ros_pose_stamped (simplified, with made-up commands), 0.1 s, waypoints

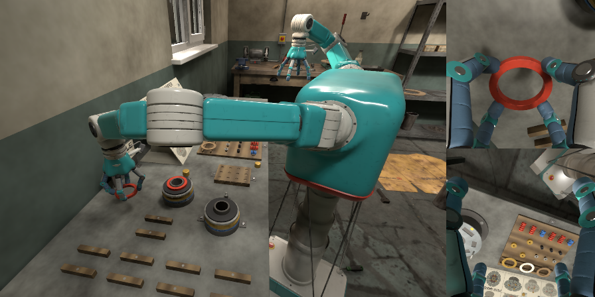R 280 -292 1151, 0 0 -100, 0 100 0, 126, tips 0 -72 123, 71 0 123, 0 71 123, -71 0 123. L 499 512 922, -1 1 -100, -67 -75 0, 59, tips 0 36 123, 36 0 123, 0 -36 123, -36 0 123. Camera -29 762 1366, 48 -72 -51, -83 -56 1
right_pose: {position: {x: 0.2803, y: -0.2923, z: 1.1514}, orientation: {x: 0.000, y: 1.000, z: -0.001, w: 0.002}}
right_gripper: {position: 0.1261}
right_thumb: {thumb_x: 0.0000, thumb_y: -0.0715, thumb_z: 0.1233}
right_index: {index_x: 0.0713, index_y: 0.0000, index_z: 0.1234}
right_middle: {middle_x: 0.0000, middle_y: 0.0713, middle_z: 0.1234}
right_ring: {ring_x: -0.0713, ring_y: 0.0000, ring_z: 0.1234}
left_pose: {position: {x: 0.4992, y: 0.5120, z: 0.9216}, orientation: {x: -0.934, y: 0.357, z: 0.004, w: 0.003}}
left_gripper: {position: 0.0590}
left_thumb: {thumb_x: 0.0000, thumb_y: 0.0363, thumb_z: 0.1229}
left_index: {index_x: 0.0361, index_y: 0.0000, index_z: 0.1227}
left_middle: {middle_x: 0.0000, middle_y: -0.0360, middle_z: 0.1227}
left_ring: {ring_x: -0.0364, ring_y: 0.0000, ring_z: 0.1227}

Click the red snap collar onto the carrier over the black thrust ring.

right_pose: {position: {x: 0.2800, y: -0.2921, z: 1.1519}, orientation: {x: 0.006, y: 1.000, z: -0.001, w: 0.002}}
right_index: {index_x: 0.0723, index_y: 0.0000, index_z: 0.1233}
right_middle: {middle_x: 0.0000, middle_y: 0.0723, middle_z: 0.1233}
right_ring: {ring_x: -0.0723, ring_y: 0.0000, ring_z: 0.1233}
left_pose: {position: {x: 0.4763, y: 0.4904, z: 0.9320}, orientation: {x: -0.929, y: 0.369, z: 0.006, w: 0.000}}
left_gripper: {position: 0.0446}
left_thumb: {thumb_x: 0.0000, thumb_y: 0.0255, thumb_z: 0.1203}
left_index: {index_x: 0.0214, index_y: 0.0000, index_z: 0.1187}
left_middle: {middle_x: 0.0000, middle_y: -0.0199, middle_z: 0.1182}
left_ring: {ring_x: -0.0201, ring_y: 0.0000, ring_z: 0.1182}
